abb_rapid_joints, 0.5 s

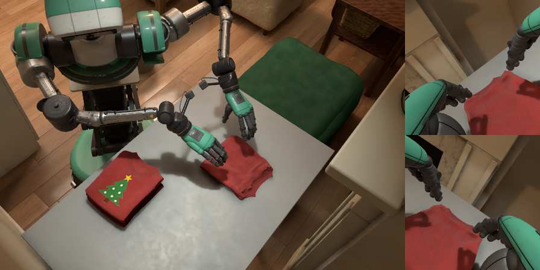R joints 102 -14 -81 67 58 -52 45, 522 329 885, 3 27 -96, 69 69 22, 96, tips 15 -12 123, 21 106 124, 4 107 126, -12 107 121, -28 105 102. L joints 86 121 -70 136 61 -43 61, 452 439 888, 28 -5 -96, -89 -40 -23, 96, tips 15 13 123, 21 -106 124, 4 -107 125, -12 -107 122, -27 -102 103. Torso joints 127. Base. Camera 1144 99 1952, -54 17 -83, 23 97 5
T_ROB_R: MoveAbsJ [102.1,-14.1,-81.3,66.6,57.5,-51.9,44.5], vmax, fine, tool0;
T_ROB_R: g_MoveTo 96.0;
T_ROB_R: Set_thumb [14.9,-12.1,122.8];
T_ROB_R: Set_index [21.1,105.6,124.0];
T_ROB_R: Set_middle [3.8,106.7,125.5];
T_ROB_R: Set_ring [-12.4,107.1,121.2];
T_ROB_R: Set_little [-28.5,104.6,101.8];
T_ROB_L: MoveAbsJ [85.9,120.5,-70.5,136.0,61.3,-43.2,61.5], vmax, fine, tool0;
T_ROB_L: g_MoveTo 96.0;
T_ROB_L: Set_thumb [15.1,12.6,122.9];
T_ROB_L: Set_index [21.0,-106.1,124.1];
T_ROB_L: Set_middle [4.0,-106.8,125.2];
T_ROB_L: Set_ring [-12.2,-107.2,121.6];
T_ROB_L: Set_little [-27.5,-102.5,103.2];
Set_torso [126.5];
Set_base [0.0,0.0,0.0];

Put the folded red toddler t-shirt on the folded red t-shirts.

T_ROB_R: MoveAbsJ [103.3,-12.9,-84.4,68.2,58.6,-50.0,47.0], vmax, fine, tool0;
T_ROB_R: g_MoveTo 71.2;
T_ROB_R: Set_thumb [15.0,6.0,124.3];
T_ROB_R: Set_index [21.1,88.3,125.6];
T_ROB_R: Set_middle [3.9,93.0,125.5];
T_ROB_R: Set_ring [-12.3,91.1,121.2];
T_ROB_R: Set_little [-27.5,96.2,107.0];
T_ROB_L: MoveAbsJ [85.7,121.3,-72.3,136.9,59.1,-41.9,62.9], vmax, fine, tool0;
T_ROB_L: g_MoveTo 79.2;
T_ROB_L: Set_thumb [15.2,-0.3,124.0];
T_ROB_L: Set_index [20.9,-91.2,125.3];
T_ROB_L: Set_middle [4.0,-92.6,125.1];
T_ROB_L: Set_ring [-12.2,-92.8,121.7];
T_ROB_L: Set_little [-27.5,-90.6,108.8];
Set_base [0.0,-0.1,0.0];
